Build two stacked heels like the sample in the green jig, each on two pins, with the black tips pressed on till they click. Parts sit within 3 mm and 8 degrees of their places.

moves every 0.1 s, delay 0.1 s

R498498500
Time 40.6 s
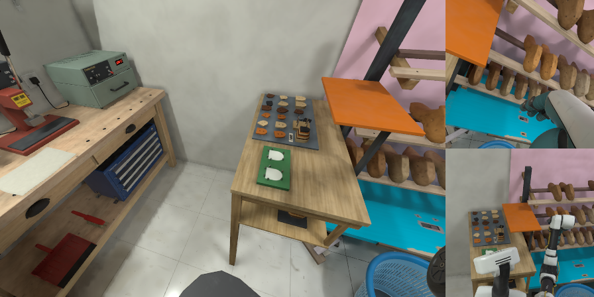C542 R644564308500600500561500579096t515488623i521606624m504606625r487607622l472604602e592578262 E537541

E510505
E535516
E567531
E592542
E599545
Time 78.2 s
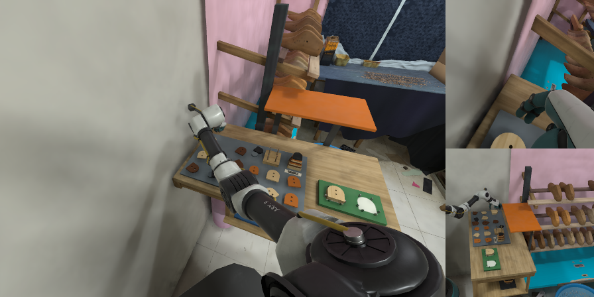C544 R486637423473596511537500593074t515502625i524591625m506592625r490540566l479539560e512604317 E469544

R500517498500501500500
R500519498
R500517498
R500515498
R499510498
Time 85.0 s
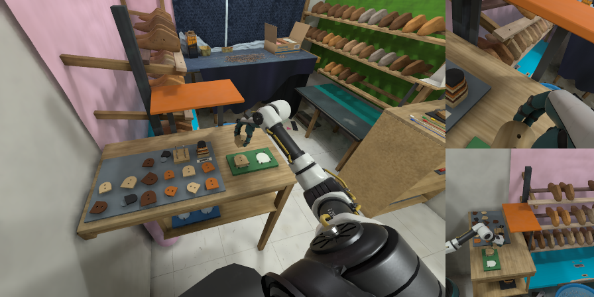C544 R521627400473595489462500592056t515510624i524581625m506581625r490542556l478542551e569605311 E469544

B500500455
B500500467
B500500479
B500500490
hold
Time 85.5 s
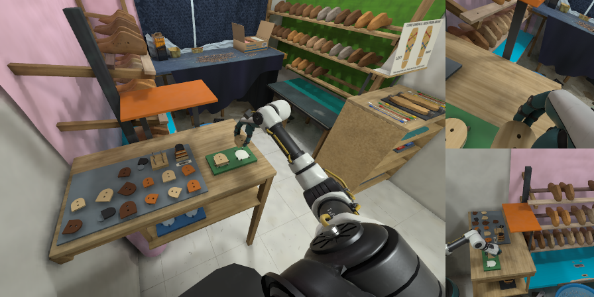C544 R521627400473595489462500592056t515510624i524581625m506581625r490542556l478542551e569605311 E469544

hold
hold
hold
hold
R501509498
R502522498500500499500
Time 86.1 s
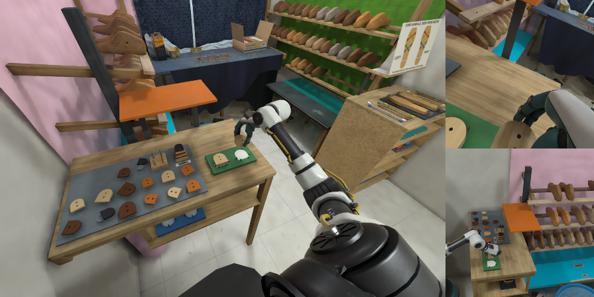C544 R521627400473596489462500592056t515510624i524581625m506581625r490542556l478542551e569605310 E469544

R502531497500501498500
R502532497501501498500
R501527497
R501519498
R500513499
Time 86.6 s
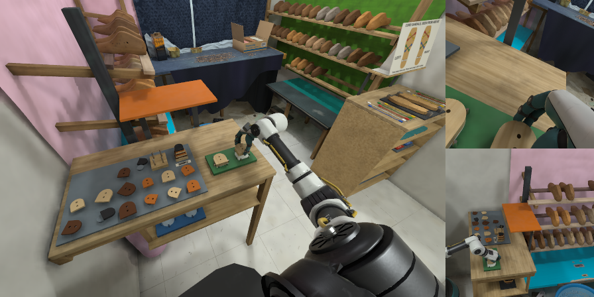C544 R522642400474596489463500593056t515510624i524581625m506581625r490542556l478542551e567610306 E469544

R500510499500500499500
R499505499
hold
hold
Rt501509500i500496500m499495499r500501500
Rt500503500i500499500m500498500r500501500
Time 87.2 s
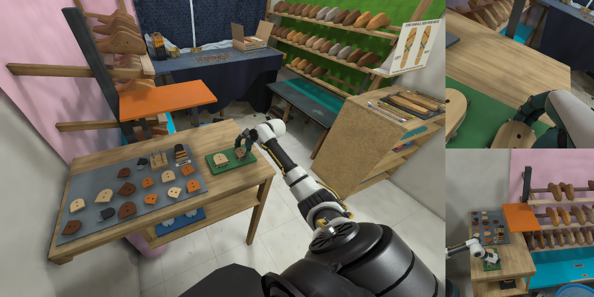C544 R523646400475596489463501593056t515509624i524581625m506581625r490542556l478542551e566611306 E469544

Rt500499500i500501500m500501500r500499500
Rt500497500i500503500m500503500r500499500
Rt500495500i500505500m500505500
Rt500493500i500509500m500508500r500499504l501498502
Rt500497500i500507500l501498505
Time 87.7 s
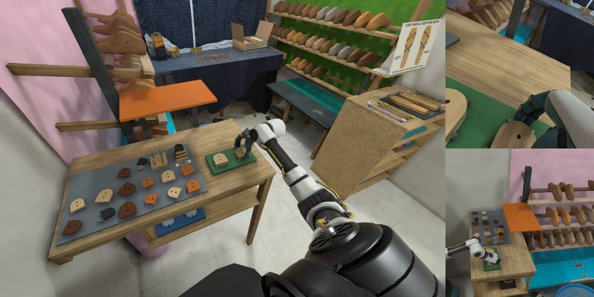C544 R523646400475596489463501593068t515504624i524587625m506587625r490542557l478541551e566611306 E469544

Rr500499507l500499504
Rm500501500l500499503
Rr500500504l500500503
Rl500500503
Rr500500502l500500503
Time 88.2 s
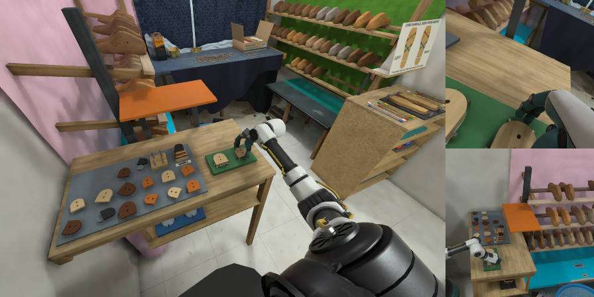C544 R523646400475596489463501593073t515503624i524591625m506591625r490541564l478539557e566611306 E469544

hold
hold
R499488498
R499476498
R500465499
R500461499
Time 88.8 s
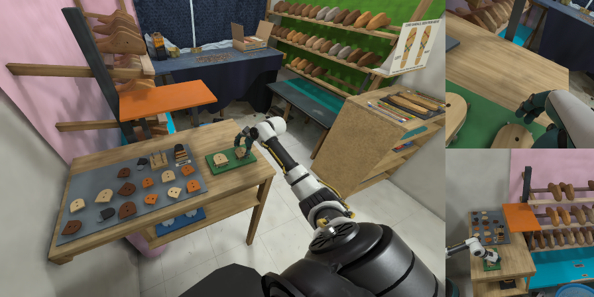C544 R522641400475596489463501593073t515503624i524591625m506591625r490541566l478539559e568609307 E469544

R499465499
R499474499
R499486499
hold
hold
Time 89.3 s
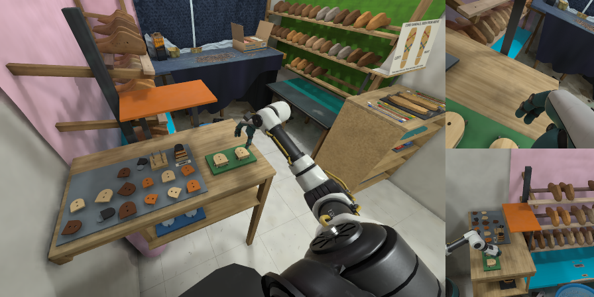C544 R522628400475596489463501593073t515503624i524591625m506591625r490541566l478539559e570605310 E469544

hold
Ri499501500m500499500
Rt500497500i497504500m499487497
Rt500491500i495510500m499465482
Rt500487499i494509500m499460463
Rt500489498i494509498m501471455
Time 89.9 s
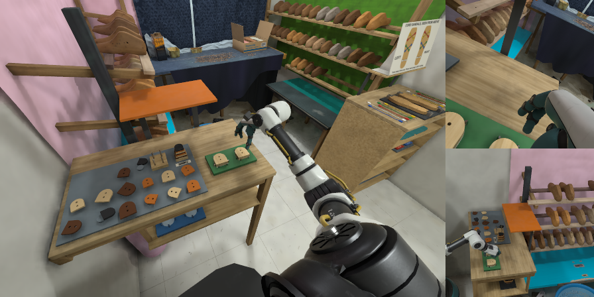C544 R522628400475596489463501593069t515494624i519601625m505555605r490541566l478539559e570605310 E469544

Rt500494499i498505499m500488470
Ri498503499m501497488
Rm500499496
Ri499500500
hold
R493498498501499500500t500516501i500489501
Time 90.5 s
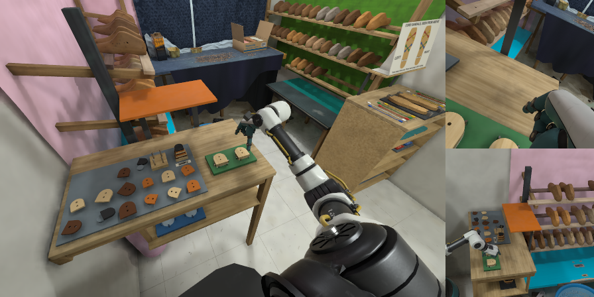C544 R522629400475596489463501593072t515488623i515606624m506543574r490541566l478539559e570605310 E469544

R482498496501497499500
R467498494501494497500t500513500i500486500
R454498493502492496500t500511500i500487500
R445498492503491495500t500514500i500486500
R443498491503490495500t500514500i500486500
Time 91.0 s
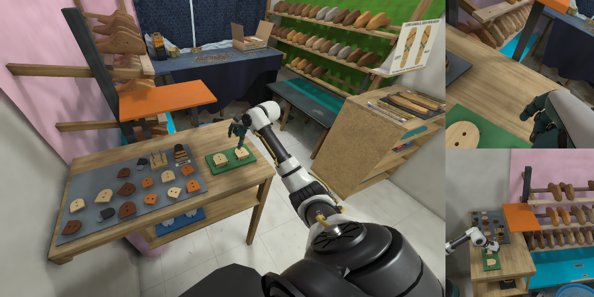C544 R508628398480597490455500589041t515508624i515585625m506543574r490541566l478539559e551612312 E469544

R442498491503490495500t500511500i500487500
R444498491503490495500t500509500i500488500
R444498491504490495500t500508500i500489500
R443498490504489495500t500509500i499496500
R442498490504489495500t500503500i499496500
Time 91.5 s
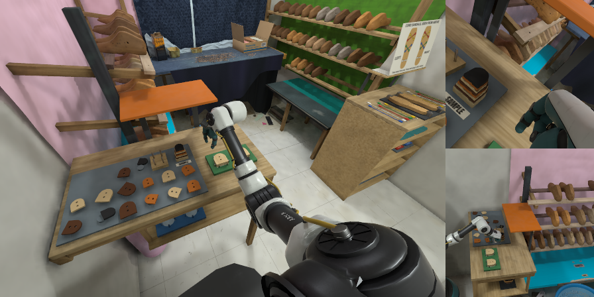C544 R480629394490599492440500580015t515525624i516566625m506543574r490541566l478539559e520613311 E469544

R443497490504490496500t500504500i500497500
R444498490505491496500t500502499l501500500
R447498491505491497500t501508498i501492498m500500498r500500498l501500499
R455498492504492497500t500501500i500498500m501500500r499500500l500500501
R466498494503494498500t500504499i500496499m500500499r500500499l500500499
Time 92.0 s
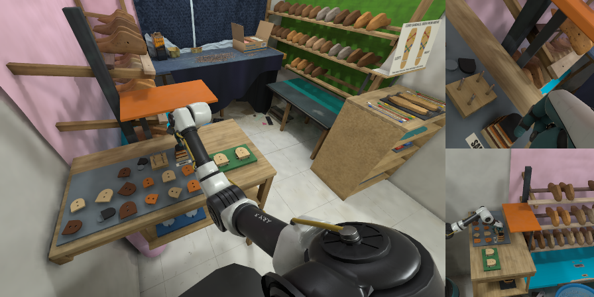C544 R453628391498600498427500568004t515533623i516560624m506543573r490541565l479539559e499607308 E469544

R480498496502496499500t499496501i499503501m500500502r500500501l500500501
R492498497t500498501
R498498498
Ri500501500
hold
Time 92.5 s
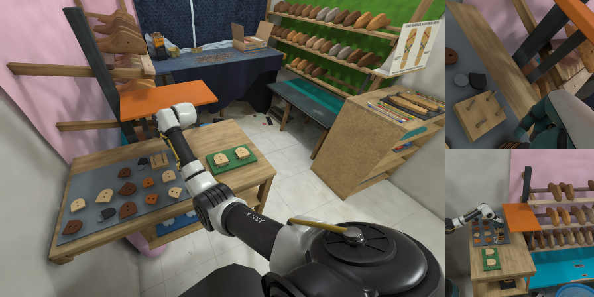C544 R446628390500600500423500564007t515531625i515563625m506543575r490540566l479539560e495605307 E469544

B500500501
B500500511
B500500527
B500500541
B500500544
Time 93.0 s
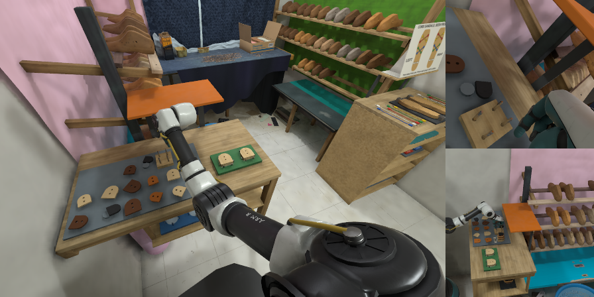C544 R445628390499600500423500564008t515530625i515563625m506543575r490540566l479539560e495605307 E469544

B500500534
B500500517
hold
hold
hold
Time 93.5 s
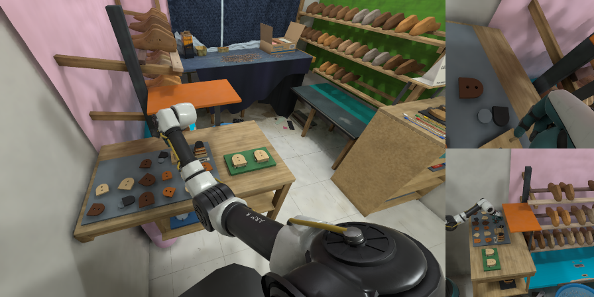C544 R446628390500600500424500564007t515531625i515563625m506543575r490540566l479539560e495605307 E469544

hold
hold
R499500499
R499507499
R499515499
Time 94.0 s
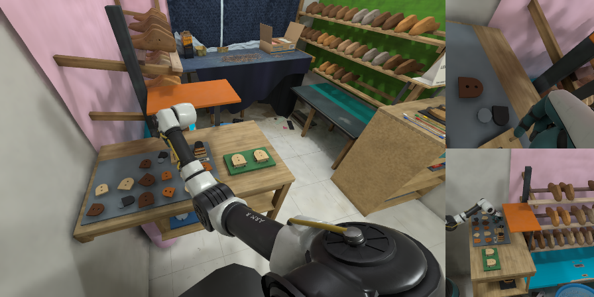C544 R445629390500600500424500564007t515531625i515563625m506543575r490540566l479539560e495605307 E469544

R499520498
R499518498
R499516498
R499512499
R500507499
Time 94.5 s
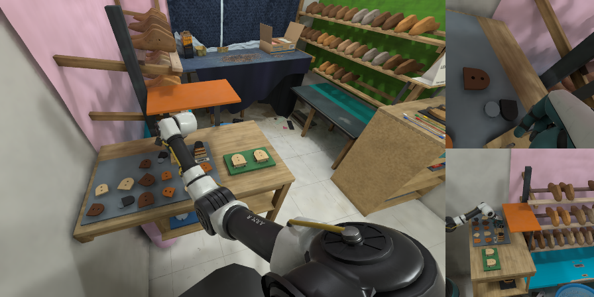C544 R445639390500600500423500564007t515531625i515563625m506543575r490540566l479539560e496607305 E469544

R500502498
R500499498
Rt500506500i500496500
hold
Rt500506500i501495500
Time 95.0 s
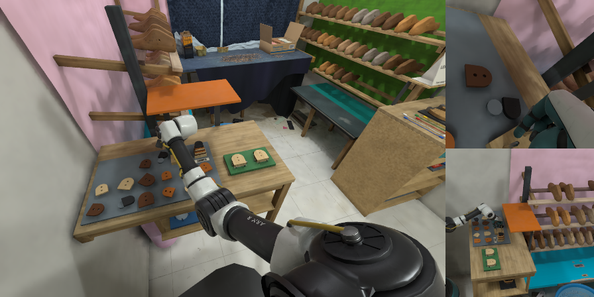C544 R445640390500600500423500564002t515535625i516560625m506543575r490540566l479539560e496608305 E469544

R500498499500501499500t500505500i501495500
Rt500505500i501495500
R499498498500500500500t500505500i500495500
Rt500503499i500498499m500500499
Rm500500498r500500499l500500499
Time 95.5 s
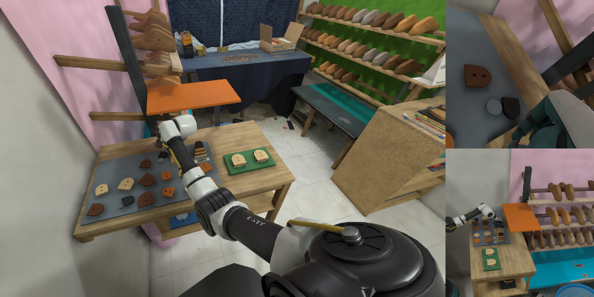C544 R445640390500600500424500565000t515538625i516556626m506543575r490540566l479539560e496607305 E469544

Rr500500498l500500498
R500498499t500502499m500500498
hold
hold
hold
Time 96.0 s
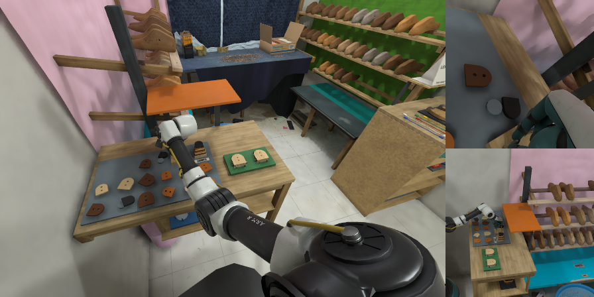C544 R445640390500600500424500565000t515538625i516557625m506543572r490540564l478539558e496607305 E469544

R500490499
R500481498
R500473496
R503470492
R512464490500502500500
R523463490500505500500
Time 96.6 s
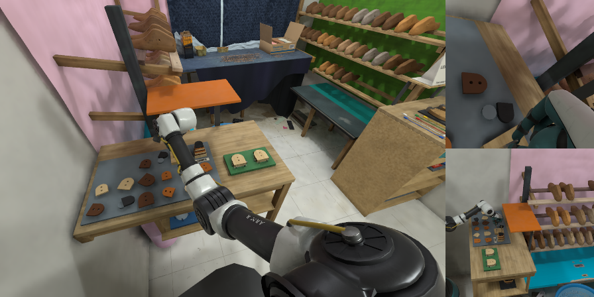C544 R446629389500600500424500565000t515538625i516557625m506543572r490540564l478539558e495607305 E469544

R538474493500509500500
R549490496500511499500
R556498498499513499500
R556499499499513500500
R554498499500513500500
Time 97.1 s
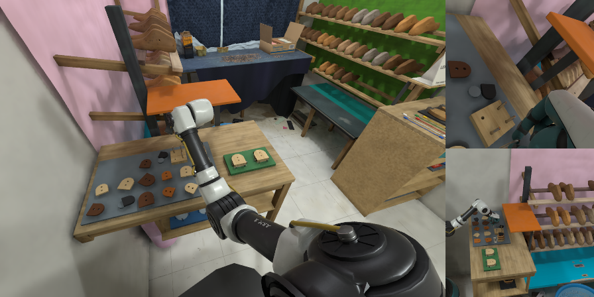C544 R468621386500600500437500577000t515538625i516557625m506543572r490540564l478539558e509615305 E469544

R554499499500513499500
R553498498500513499500
R554498498500513500500
R554498499500513500500
R554498499499513500500
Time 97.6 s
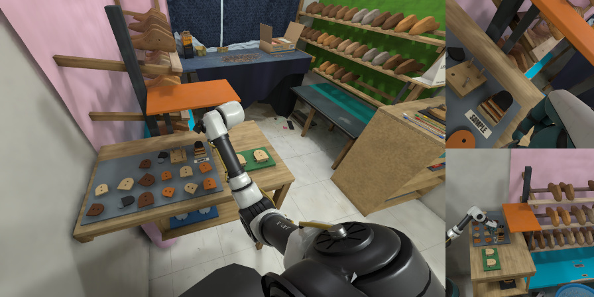C544 R496621386500600501456499590000t515538625i516557625m506543572r490540564l478539558e534620305 E469544

R551499499499512500500
R546500499500511500500
R532505498500507499500
R516509498500504499500
R505507499
